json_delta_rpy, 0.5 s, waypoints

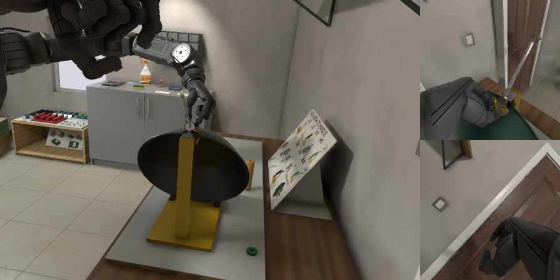R 602 -278 509, 64 0 -77, 77 0 64, 11, tips 14 23 91, 14 56 92, 5 36 62, -8 34 55, -17 33 50. L 566 216 316, -19 -49 -85, -93 37 0, 4, tips 12 -27 104, 14 -50 106, 6 -37 57, -8 -35 50, -18 -34 46. Base. Camera 701 -531 538, -11 94 -33, 99 15 8

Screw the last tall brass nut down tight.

{"right": {"position": {"x": -0.2, "y": 0.1, "z": 0.0}, "thumb": {"thumb_x": -0.1, "thumb_y": 0.2, "thumb_z": 0.0}, "index": {"index_x": 0.6, "index_y": -0.9, "index_z": 0.0}, "middle": {"middle_x": 0.0, "middle_y": 0.0, "middle_z": 0.1}, "ring": {"ring_x": 0.0, "ring_y": 0.0, "ring_z": -0.5}, "little": {"little_x": -0.4, "little_y": 0.0, "little_z": -0.6}}, "left": {"position": {"x": -3.3, "y": -0.5, "z": -0.6}, "rotation": {"roll": 0.6, "pitch": 0.3, "yaw": 40.8}, "grip": 0.07, "thumb": {"thumb_x": 0.4, "thumb_y": 0.3, "thumb_z": 0.1}, "index": {"index_x": -1.0, "index_y": -2.8, "index_z": -1.0}, "middle": {"middle_x": 0.0, "middle_y": 1.0, "middle_z": 3.0}, "ring": {"ring_x": 0.0, "ring_y": 1.0, "ring_z": 3.1}, "little": {"little_x": 0.0, "little_y": 0.0, "little_z": 2.1}}}
